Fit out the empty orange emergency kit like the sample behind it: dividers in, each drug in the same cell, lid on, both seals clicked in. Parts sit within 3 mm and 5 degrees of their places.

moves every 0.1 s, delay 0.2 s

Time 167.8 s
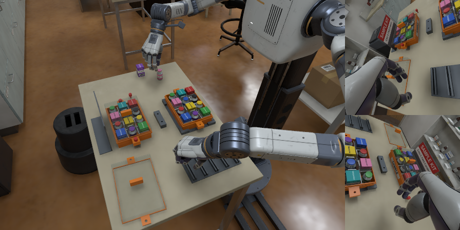C547 R482656471500600500463500407023t515528624i524566626m507565625r490540566l479539560e529625564 L507662347489599493574504433031t515476624i524430626m506431625r490459566l479461559e607612327

L443518493491525508500
L447519492492523508500
L457520494494517506500
L468520496496510504500
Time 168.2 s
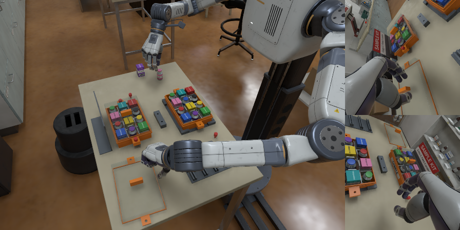C547 R482656472500600500463500407023t515528624i524566626m507565625r490540566l479539560e529625564 L483668345473596489544502410031t515476624i524430626m506431625r490459566l479461559e580616339

L482515496
hold
L500502498
L501501499500500500500
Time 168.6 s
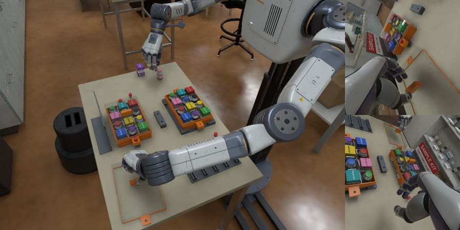C547 R482656472500600500463500407023t515528624i524566626m507565625r490540566l479539560e529625564 L471675344468594489532500405031t515476624i524430626m506431625r490459566l479461559e566614348

hold
hold
hold
Rt500494501i499508501m499495497
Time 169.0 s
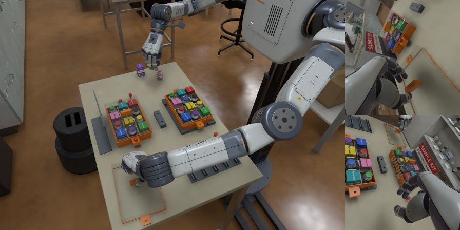C547 R482656471500600500463500407023t515528624i524566626m507565625r490540566l479539560e529625564 L471675343468594489532500405031t515476624i524430626m506431625r490459566l479461559e566615348

Rt500481502i497522502m498482482
Rt500470501i494531500m499480466
Rt501468498i496530497m501486460 L500500500
Rt500477497i494518496
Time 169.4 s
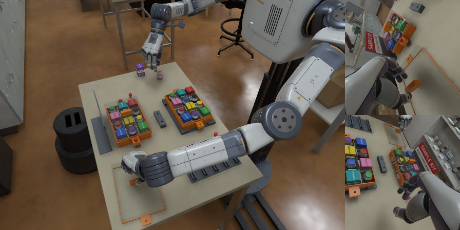C547 R482656472500600500463500407035t515516626i522581628m504553614r490540566l479539560e529625564 L471675343467594489532500405031t515476624i524430626m506431625r490459566l479461559e566615348

Rt500488497i496508497m501498486
Rm500498493
Rm500500494
R499500500t500509501i500493501 L500501500t500494500i500506500m500505500
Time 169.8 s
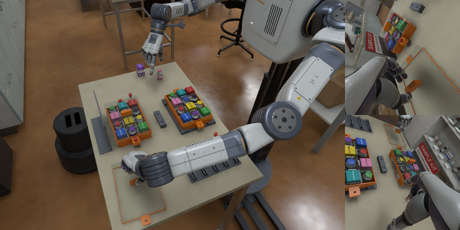C547 R482656472500600500463500407070t515489623i516604624m506543579r490540566l479539560e529625564 L471675343468594489532500405031t515476624i524430626m506431625r490459566l479461559e566615348

R496501499t500516501i500488500 L501504500
R494503497500501500500t500516501i500490500 L501507501t500494500i500506500m500505500
R491505495500502500500t500513500 L500509501t500495500i500506500m500505500
R488507495500504500500t500514500i500492499 L500510500t500496500i500506500m500505500
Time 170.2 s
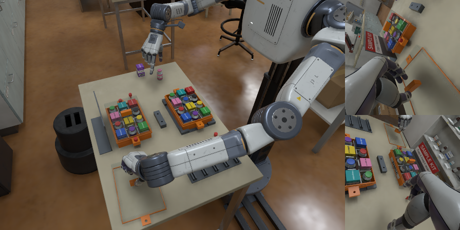C547 R481656471500600500462500407053t515500624i515592627m506544574r490540566l479539560e529626563 L471676343468594489532500405022t515471625i524435626m506435625r490459566l479461559e566615348

R485510494500506500500t500514500i500489500 L500510500t500496500i500506500m500505500
R483511493500508500500t500512500i500489500 L500509500t500495500i500507500m501505500
R482512492500509500500t500498500i500492500 L500505500t500499500i500507500m501505500
R481513492500510500500t500502500 Li500502499m500505500
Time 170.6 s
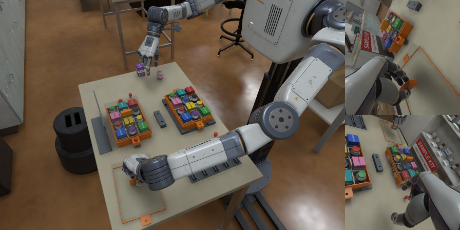C547 R476660469500600500456500410031t515516624i515581626m506544574r490540566l479539560e527630559 L471680343468594489532500405011t515467625i524442626m506441625r490459566l479461559e565616350

R481514491500510501500i500495500 Lt500495498i499504498m500501499
R480515491500510501500 Lt501488496i499506497m499502498r500500499l500500499
R480515491500510500500t500501500i500498500 Lt502482494i498509497m499504497r500500497l500500497
R480515492500510500500t500507499i500492499m500500499r500500499l500500499 L500501500t502481494i498510497m499507497
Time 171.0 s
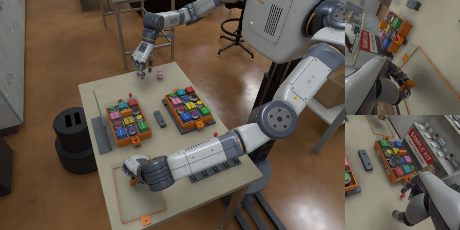C547 R468665466500600500444500417025t515519624i515574626m506544574r490540566l479539560e526634552 L471681343467594489532500405009t515467625i524444626m506443625r490459566l479461559e565616351

R481514492500510501500t500501500i500498500m500500501r500500501l500499500 Lt502483495r500500497
R481515492500511501500t500501500i499500500m500500501 L500497501r500500497l501499497
R482516492500511500500m500500501r500500501 L500488501m500506497
R482516492500510500500i500501500 L501476504r500500497e512494484
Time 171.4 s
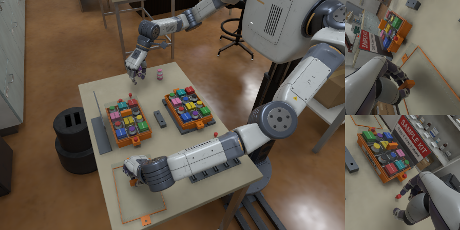C547 R460671463500600500433500426019t515522624i515570625m506543574r490540566l479539559e524639545 L471681343468594489532500405007t515466624i524444626m506444625r490460562l479461557e565616350

R484514493500508501500 L506465513r500499497l500500498
R488513495500507501500 L513462524500499500500
R490512496 L518466534t502483494r500499498l500500498
R493512497500503500500 L520474539
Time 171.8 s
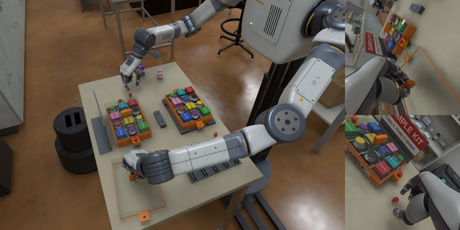C547 R453678460500600500424500435021t515522624i515572625m506543574r490540566l479539560e523642538 L473671347468594489532500405007t515466625i524444626m506443625r490459559l479460553e573615342

R495511498 L521481543501499500500r499499498l500499499
R497510499 L521485545
L522489545500499500500e516500492
L522490545500499500500i497510496r500499499l500499499e512498493
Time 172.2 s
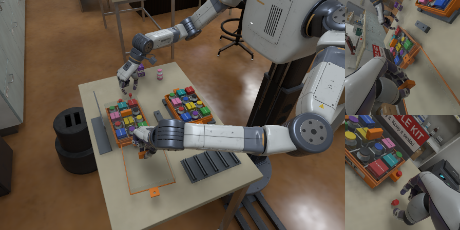C547 R450682458501600500422500438021t515522624i515572625m506543574r490540566l479539560e523644535 L481661363468594488534500406007t515466624i524444626m506443625r490458557l479459552e583615336

L523493545
L523494546501499500500
L522496546
L522497545500499500500
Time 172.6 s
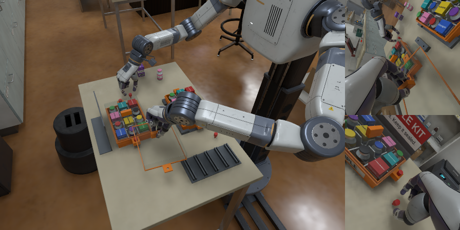C547 R450683458500600500422500438021t515522624i515572625m506543574r490540566l479539560e523644535 L491657381468594487535500406007t514466624i524444626m506443625r490457556l478458551e588615334

L522498546500499500500
L522500546
L523501546501499499500
L523501546
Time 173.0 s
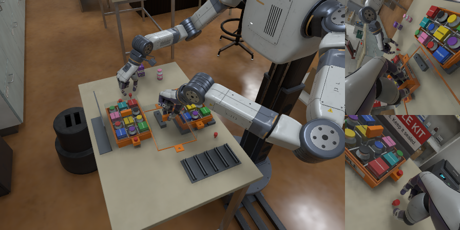C547 R450683459500600500422500438021t515522624i515572625m506543574r490540566l479539560e523644535 L500657400468594487537500407007t514466624i524444626m506443625r490457556l478458551e587618336

L523503546500498500500
L522504546
L522506545
L521508542
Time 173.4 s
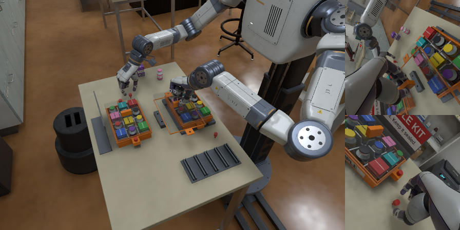C547 R450683458500600500422500438021t515522624i515572625m506543574r490540566l479539560e523644535 L509658418468594487539500408007t514466624i524444626m506443625r490457556l478458551e584625342

L517511534
L512512524
L507508513
hold
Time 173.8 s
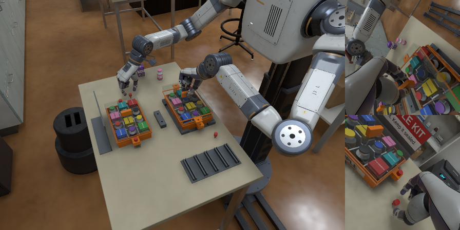C547 R450683459500600500422500438021t515522624i515572625m506543574r490540566l479539560e523644535 L517662434468594486539500408007t514466624i524444626m506443625r490457556l478458551e581632349

hold
L500500500500499500500
L500501500502498500500
L501502500504497500500
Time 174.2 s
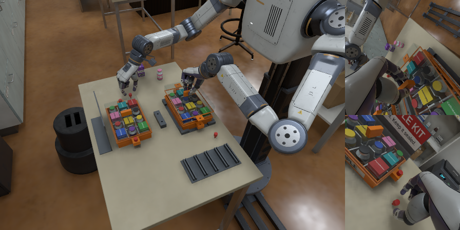C547 R450683458500600500422500438021t515522624i515572625m506543574r490540566l479539560e523644535 L518663436468594487539500408007t514466624i524444626m506443625r490457556l478458551e581633350

L501503499504497500500
L500504499
L500505500
L500505500
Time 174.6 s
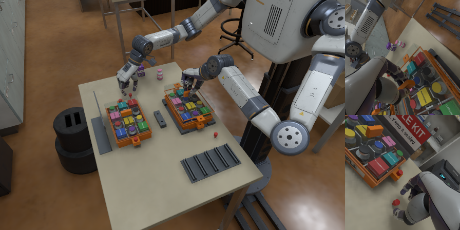C547 R450683459500600500422500438021t515522624i515572625m506543574r490540566l479539560e523644535 L519664436469595489542504410007t514466624i524444626m506443625r490457556l478458551e584634350

L500505500
L500505500
L500505500
L500505500
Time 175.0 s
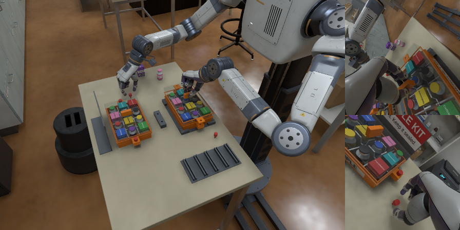C547 R450683459500600500422500438021t515522624i515572625m506543574r490540566l479539560e523644535 L518666436469595490543504410007t514466624i524444626m506443625r490457556l478458551e585635350

L500505500
L501505500
L501505500
L500505500
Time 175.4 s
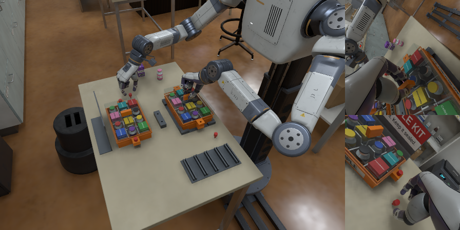C547 R450683459500600500422500438021t515522624i515572625m506543574r490540566l479539560e523644535 L518669436469595490543504410007t514466624i524444626m506443625r490457556l478458551e586636350

L500505500
L500505501
L500504501t504483495m500507497
hold
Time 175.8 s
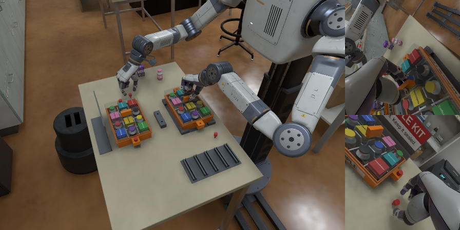C547 R450683459500600500422500438021t515522624i515572625m506543574r490540566l479539560e523644535 L518671436469595489542504410007t514466624i524444626m506443625r490457556l478458551e587637350

hold
R500504500t500505500i499495500 Lt502489497i499507498m499505498
R500509500 L500501500t500497499i500502499m500501499
R500512500t500505500i500495500 L500500500t500502500i500498500m500498500
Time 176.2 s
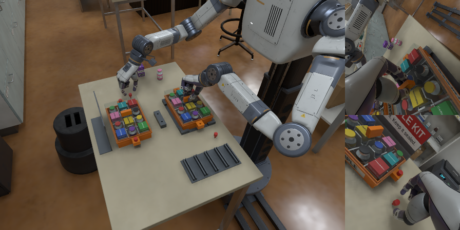C547 R450683459500600500422500438020t515522624i515571625m506543574r490540566l479539560e523644535 L518671436469594489543504410007t515466625i524444626m507443625r490457556l478458551e586637351

R500512500t500504500i500494500 L500499500t500503500i500496500m500496500
R500508500t500504500i500494500 L500491500t500506500i500492500m500493500r500500501l500500501
Rt500504500i500494500 L501482498t501509499i499489499m500491500r500502504l500501504
Rt500504500i501494500 L505476489500500498500t501505499i500492499m500494500r500501504l500501503
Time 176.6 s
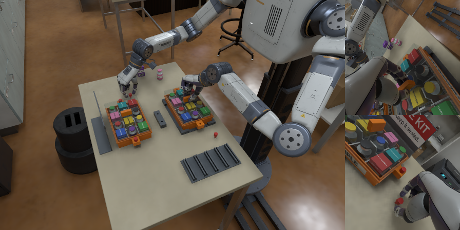C547 R450688459500600500422500438010t515528624i515564626m506543574r490540566l479539560e525645535 L518670436469595489543504410015t514469625i524440626m506439625r490457556l478458551e586636350

Rt500504500i501494500 L510475478501500496500r500502507l501502505
Rt500504500i501494500 L516476463503500492500t500499500l500500503
Rt500501499i500497499 L520478451504500489500r500500504l500500503
Rt501506498i501493497m500500498r500500498l500501499 L523482444505500487500i500501500r500500502l500500502
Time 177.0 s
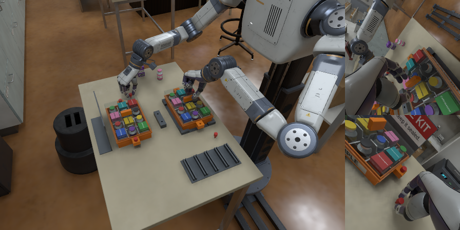C547 R450688459500600500422500438004t515532625i516559626m506543574r490540566l479539560e525645535 L522660428474596491543503410027t515474624i524432625m506433625r490460563l478460556e588630343

R500498500t501511496i502489495m500500497r500500497l501500497 L524486443505500487500r500500502
R500491500t501514496i502488496m500500497r500500497 L524490444504500487500
R502483500m500500497r500500497l501500497 L523494446504500487500l501500501
R511478501500501501500m500500497r500500497l501500497 L518502457503500491500
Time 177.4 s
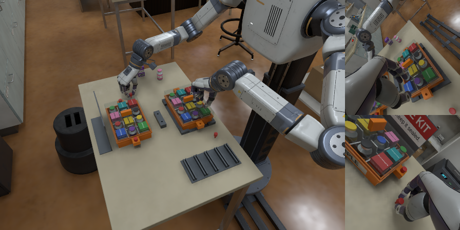C547 R450687458500600500422500438003t515532624i516557625m506544572r490540564l479539557e524645535 L532654405491600497543501410026t515474624i524433625m506433625r490460565l478460558e604616329

R522477502500503501500t502512497m500500497r500500497 L512509471502500495500
R538480504500505500500i502488495m500500497r500500497l500500498 L507509486l500501501
R549483505500507500500
R555487505500508500500m500500497r500501497l500501498
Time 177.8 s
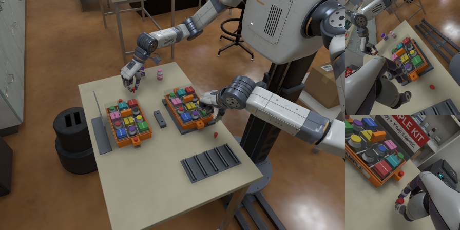C547 R459677459499600499419499441003t515533624i516557626m506544568r490540560l480539554e527645539 L538656392500600501543501410026t515474624i524433625m506433625r490460566l479460559e614611326

R557490505500509500500
R557493504500509500500i502489496m500500497
R557495504500508500500m500500497r499501498l500501499
R557497504500508500500
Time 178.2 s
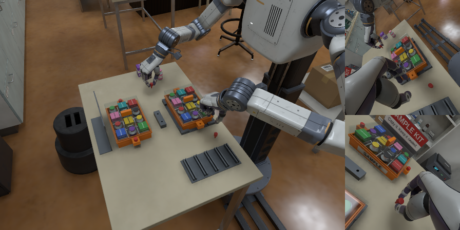C547 R482673461498600499413498451003t515532624i516557625m506544566r491541558l479540552e539648545 L538656392500600500543500410026t515474624i524433625m506433625r490460566l478461560e615611326

R554500504500507500500
R542506503500505500500m500501499r500502499l500501499
R527511502
R513509501
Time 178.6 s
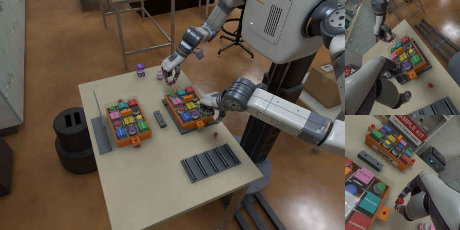C547 R503673462497600499408497460003t515533624i516557625m506544563r490542556l479541551e553652547 L538656392500600500543500410026t515474624i524433625m506433625r490460566l478461560e615611326

hold
hold
hold
R500500500501500499500
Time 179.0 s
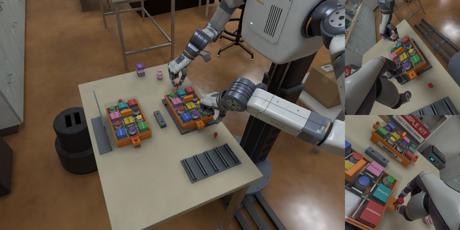C547 R506675462497600499408497460004t515533624i516557625m506545563r490543556l478542551e556652548 L538656392500600500543500410026t515474624i524433625m506433625r490460566l478461560e615611326

R499502500502500497500
R498505500502500496500
R498506500501500496500
R499506500
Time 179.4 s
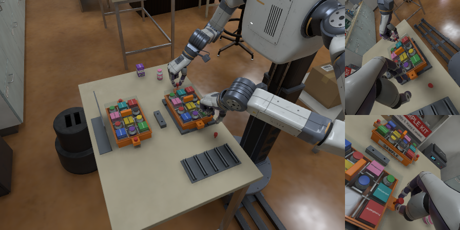C547 R506676462501600501408501460004t515533624i516557625m506545563r490543556l478542551e555652547 L538656392500600500543500410026t515474624i524433625m506433625r490460566l478461560e615611326

R500506500
R500506500
R500505500
R500505500
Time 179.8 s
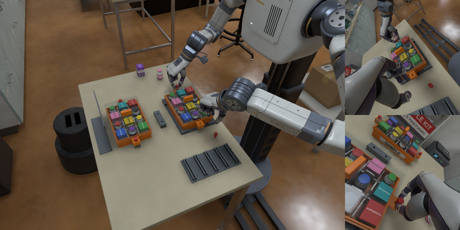C547 R506678463503600501408503460004t515533624i516557625m506545563r490543556l478542551e555653547 L538656392500600500543500410026t515474624i524433625m506433625r490460566l478461560e614611326

R500505500
hold
hold
hold
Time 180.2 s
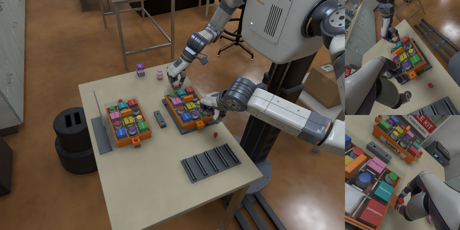C547 R506679462502600501408503460004t515533624i516557625m506545563r490543556l478542551e556652547 L538656392500600500543500410026t515474624i524433625m506433625r490460566l478461560e615611326

Rt502510497i501492497
Rt500503499i500497499
Rt500499500i500501500
Rt500497500i500503500
Rt500495500i500505500
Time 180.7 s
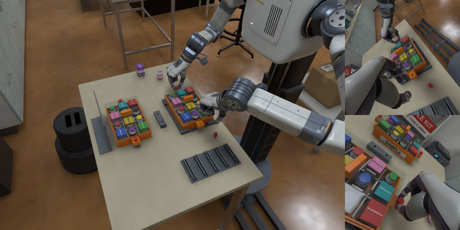C547 R506679462503600501408503460005t515532624i516558625m506545563r490543556l478542551e556653547 L538656392500600500543500410026t515474624i524433625m506433625r490460566l478461560e615611326

Rt500494500i499508500m500499505r500498504l500499504
Rt500497500i499506500m500499504r500499504l500499503
Rm500499507r500498507l501498506
Rt500501500l500500503
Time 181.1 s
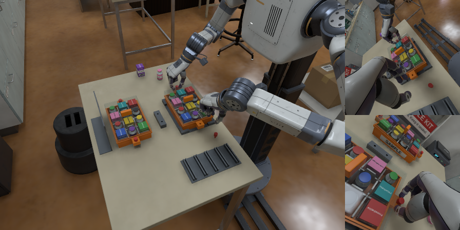C547 R506680463503600501408503460013t515526624i516565625m506544565r490542558l478541553e556653547 L538656392500600500543500410026t515474624i524433625m506433625r490460566l478461560e615611326

R500499500m500501504r500500503l500500503
R500497500500500501500m500501503r500500502l500500502
R499491499500500502500m500500502r500500502
R497486498499500502500m500500502
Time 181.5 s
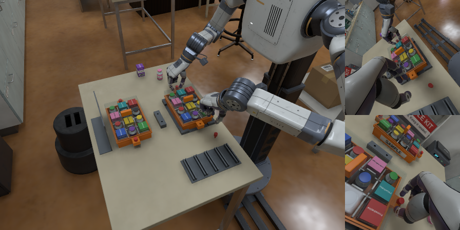C547 R506680463503600501408503460014t515527624i515567625m506544571r490541563l478540557e556653547 L538656392500600500543500410026t515474624i524433625m506433625r490460566l478461560e615611326

R492487496m500500502r500500502l500500501
R488494494
R490502495m500500501
R496507498l501499501
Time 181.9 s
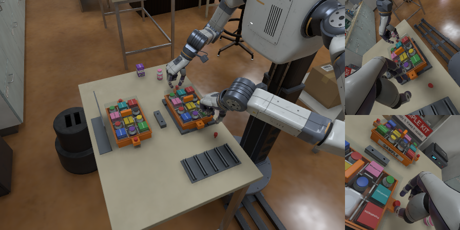C547 R504675461500600500408500460013t515527624i515567625m507544573r490541566l478540559e553653545 L538656392500600500543500410026t515474624i524433625m506433625r490460566l478461560e615611326

R500511501
R501513501
R499512501t501503500
hold
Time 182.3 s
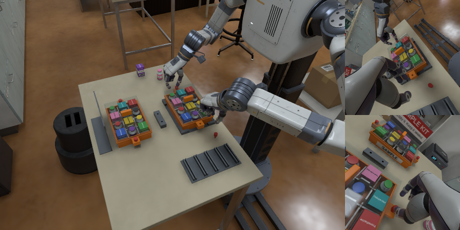C547 R502676461501600500408500460015t514525624i515567625m507544574r490541566l479539560e553653545 L539656392500600500543500410026t515474624i524433625m506433625r490460566l478461560e615611326

Rt502504500
Rt502505500
hold
R498506500500500501500t502506500 Lt500501501i500498501
Lt500509502i499488503m499507496
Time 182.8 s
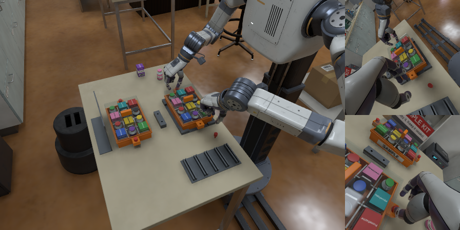C547 R502677461501600500408501460015t514525625i515567625m507544574r490541566l479539560e553653545 L539656392500600500543500410026t515474624i524433625m506433625r490460566l478461560e615611326

Lt500522502i497477502m499519478
Rt503507499 Lt500531500i494469499m499521462
Rt503508499 Lt500528497i495475496m499513460
Lt500519497i496483496m500505472
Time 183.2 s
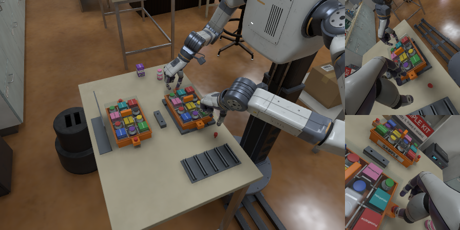C547 R502677460500600500408500460016t514525625i515567625m507544574r490541566l479539560e553653545 L539656392500600500543500410048t515494627i522411628m505451603r490460566l478461560e615611326

Li498493498m501502490
Rt503509498 Li497495498m501501495
Lt500501500
Rt504510498
